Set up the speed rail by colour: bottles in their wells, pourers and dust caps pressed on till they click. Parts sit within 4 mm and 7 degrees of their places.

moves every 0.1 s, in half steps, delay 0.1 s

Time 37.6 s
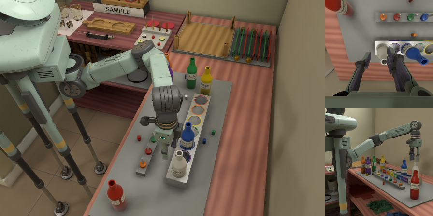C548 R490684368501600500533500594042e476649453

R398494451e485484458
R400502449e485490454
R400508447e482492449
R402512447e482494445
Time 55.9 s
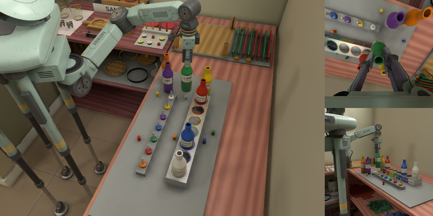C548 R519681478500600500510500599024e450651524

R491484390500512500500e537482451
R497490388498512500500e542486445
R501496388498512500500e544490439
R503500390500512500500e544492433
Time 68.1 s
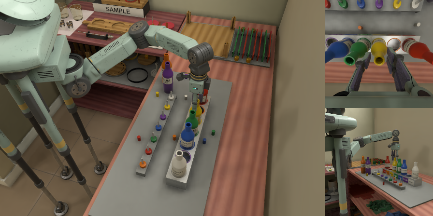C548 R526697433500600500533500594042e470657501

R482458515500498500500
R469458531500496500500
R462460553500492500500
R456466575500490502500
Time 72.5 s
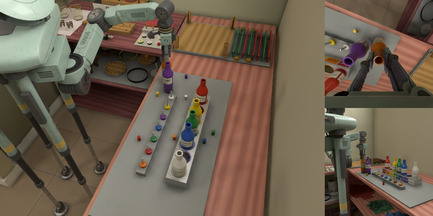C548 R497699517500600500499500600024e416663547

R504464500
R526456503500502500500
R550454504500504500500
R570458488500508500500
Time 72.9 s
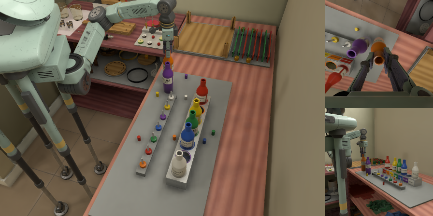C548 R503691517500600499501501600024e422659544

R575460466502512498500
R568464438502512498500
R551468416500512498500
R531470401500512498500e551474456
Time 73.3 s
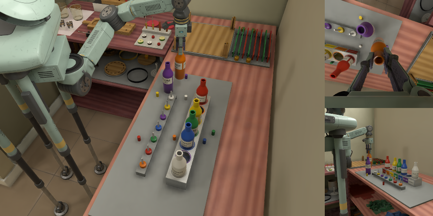C548 R517683505500600500509500600024e438655535

R511476394500512500500e539474461
R493482390500512500500
R485488390500512500500
R483490390500510500500
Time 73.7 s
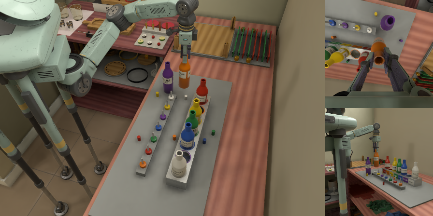C548 R517680482500600500519500598024e446650527

R491494392500510500500
R509498392498512500500
R529504397498512500500
R549508416500512500500
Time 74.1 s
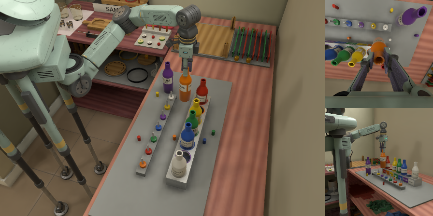C548 R519680458499600500527500596023e456648516

R560508438500510498500
R555506462500508498500
R544506485500506498500
R524502497
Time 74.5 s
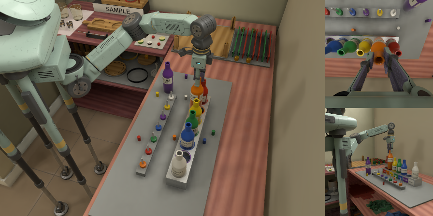C548 R531681449500600500533500594023e465650504

hold
R500498500
hold
hold
R500504500
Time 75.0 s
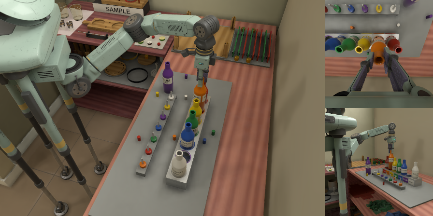C548 R532682449500600500533500594023e466650504

R498510500
R498522500
R500532500
R500542502e500514512
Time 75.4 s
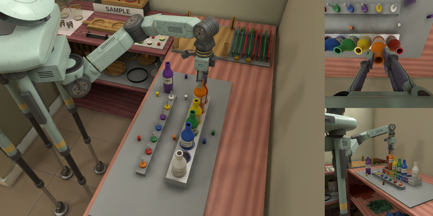C548 R531685449500600500533500594023e466652505

R500548502e498516514
R500544500
R500534500
R498522500
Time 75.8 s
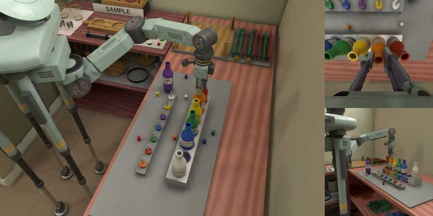C548 R532695449500600500533500594023e466656508

R498512500
R500504500
hold
hold
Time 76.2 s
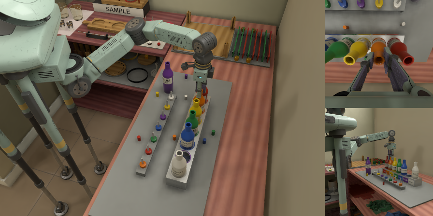C548 R531698449500600500533500594024e466657508

R500502500500500500518
hold
hold
hold
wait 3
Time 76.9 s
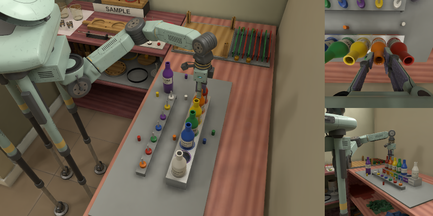C548 R531698449500600500533500594032e466657508

hold
hold
hold
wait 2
R500484500
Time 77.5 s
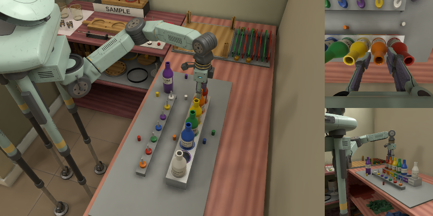C548 R531698449500600500533500594042e466657508

R498468500
R482456507500498500500
R464454515500496500500
R451456534500494500500
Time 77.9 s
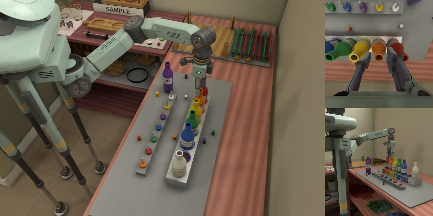C548 R528690450500600500532500595042e464653510

R444462552500494500500
R442472572500492502500
R443482586500492502500
R447492596500492502500
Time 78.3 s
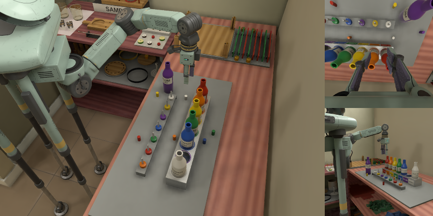C548 R515683465501600500526500596042e451651522

R447500600500492502500e424506566
R451506600500492502500e424510562
R453510599500492502500e426516556
R459516591500492502500
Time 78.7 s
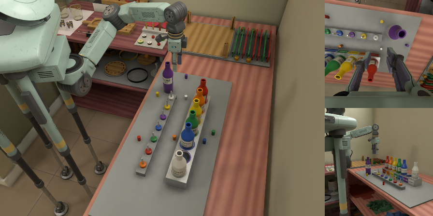C548 R504684486501600500521500598042e435653536

R466520579500494502500
R476518557502494500500
R483516537
R491510518
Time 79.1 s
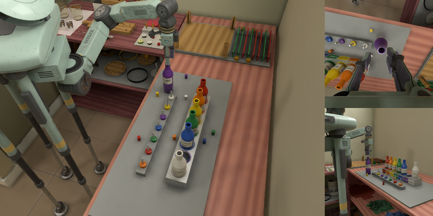C548 R498688499501600500517500599042e425657542

R498504506500500502500
hold
hold
R500516498
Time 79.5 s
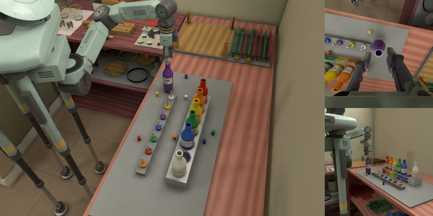C548 R498689499500600500517500599042e425658542

R500532500
R500540500
R500538500
R500530500
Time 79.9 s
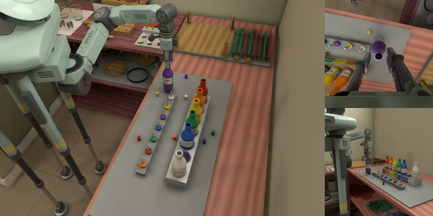C548 R498696499500600500517500599042e424662544

R500520500
R500510500
R500504500
hold
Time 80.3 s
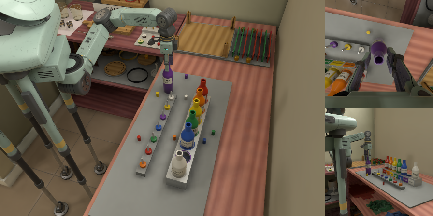C548 R498699499500600500517500599042e424663544

hold
R500500500500500500460
R500500500500500500460
R500500500500500500460
R500500500500500500462
hold
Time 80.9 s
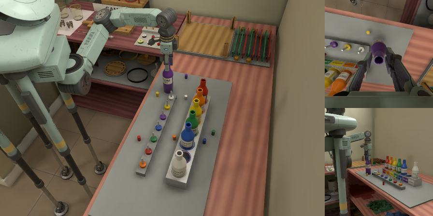C548 R498699499500600500517500599027e424663544

hold
hold
hold
hold
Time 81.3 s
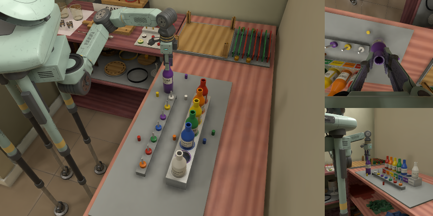C548 R498699499500600500517500599024e424663544

hold
R500482500
R498464498
R488446484
R473434467500502500500e496458486
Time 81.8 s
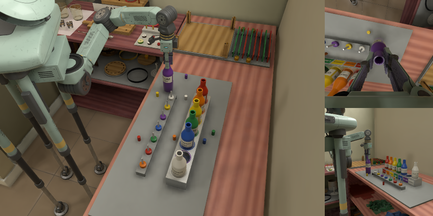C548 R498694499500600500516500599023e424660543

R464430443e497452482
R462438423500504500500e507454478
R465450411e517458473
R469458403500504500500e525458467
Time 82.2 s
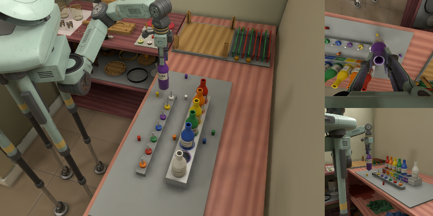C548 R490681485500600500519500598023e426650538

R477466395500506500500e535458459
R485472390e543458453
R491480388500504500500e563476450
R497488390498504500500e574492448
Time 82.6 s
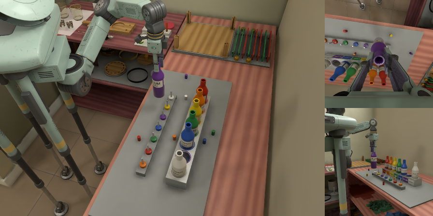C548 R486674463500600501522499598023e436642528

R503494388498504500500e574492438
R505496388500504500500e580502430
R505498388500506498500e576500424
R509502390e572504420
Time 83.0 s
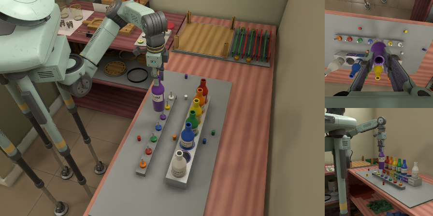C548 R487673438500600501525499597023e453641513

R511506392498504500500e569512414
R515510390498504500500
R521514389498504500500
R527514395500504498500
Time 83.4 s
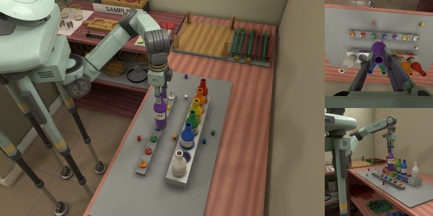C548 R490675414499600500528500596023e466642494

R537518397500504498500
R549518404498504498500
R560518420498506500500
R564516444
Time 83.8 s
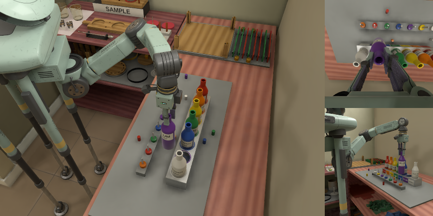C548 R498679393499600501531500595023e473644473

R559510468498502498500
R546506487498502498500
R524502497
hold
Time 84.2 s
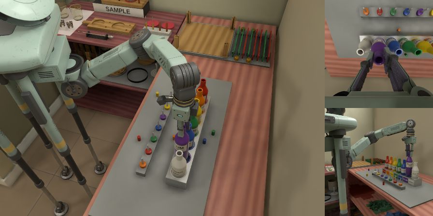C548 R509681386500600500533500594023e475647466

hold
hold
hold
R500502502
R500510502
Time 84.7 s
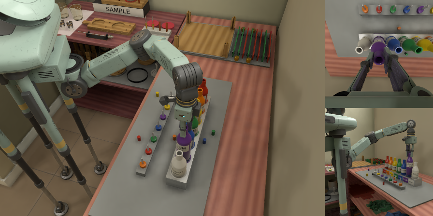C548 R509682386500600500533500594023e475647466

R500522500
R500532500
R500542502
R500548502
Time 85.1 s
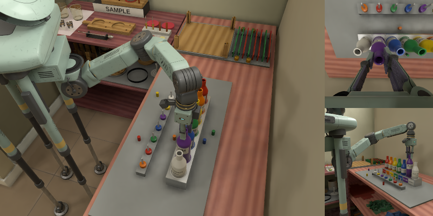C548 R509688387500600500533500594023e477650468

R500544500e504512512
R500532500
R498520500
R500512500
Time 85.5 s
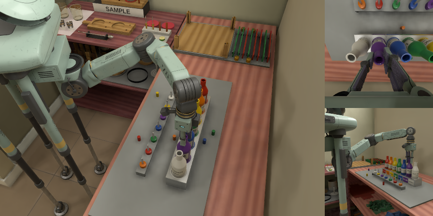C548 R509697387500600500533500594023e478653470

R500504500
hold
hold
R500500500500500500518
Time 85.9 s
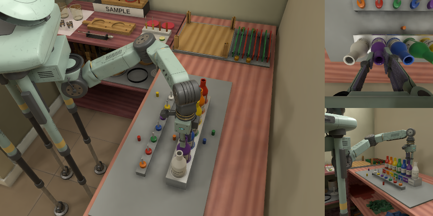C548 R509698387500600500533500594023e478653470

hold
hold
hold
hold
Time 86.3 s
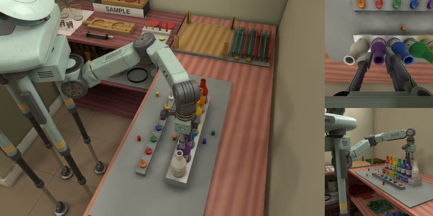C548 R509698387500600500533500594041e478653470

hold
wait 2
R500484500
R498472502
R482474507
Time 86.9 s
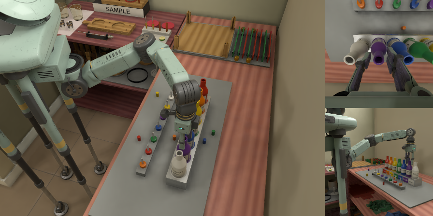C548 R509696387500600500533500594042e477652469

R462488513
R445506520
R435524524
R427544528
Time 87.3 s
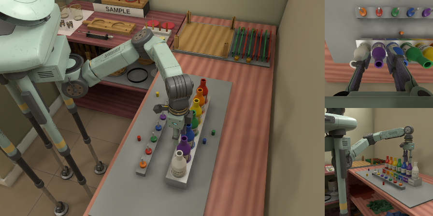C548 R500695390501600500533500594042e476650477

R421562530e504530550
R423572528e511550542
R429576526e509548536
R439578522
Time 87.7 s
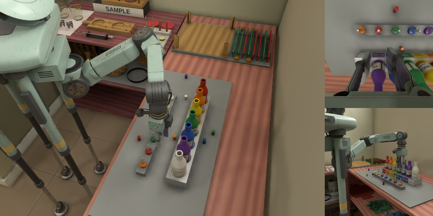C548 R484708396501600500533500594042e477658486

R452574515
R474562509
R492550504
R500538500
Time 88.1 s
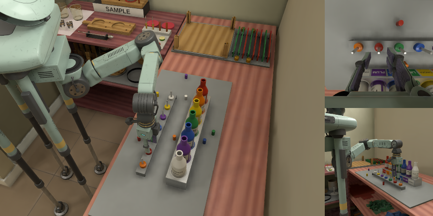C548 R475723399500600500533500594042e478664489

R500528498
R500514500
hold
hold
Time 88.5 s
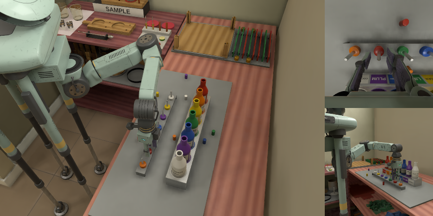C548 R475728399500600500533500594042e478666489

hold
R500500500500500500460
R500500500500500500460
R500500500500500500460
R500500500500500500464
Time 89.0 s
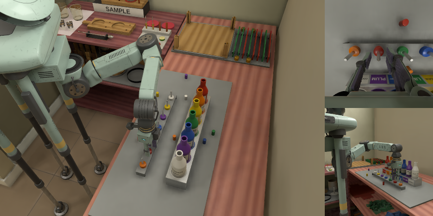C548 R475728399500600500533500594032e478666489

hold
hold
hold
hold
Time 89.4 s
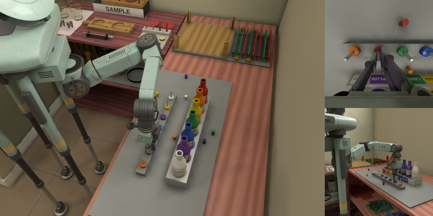C548 R475728399500600500533500594008e478666489

hold
hold
hold
hold
R500482500
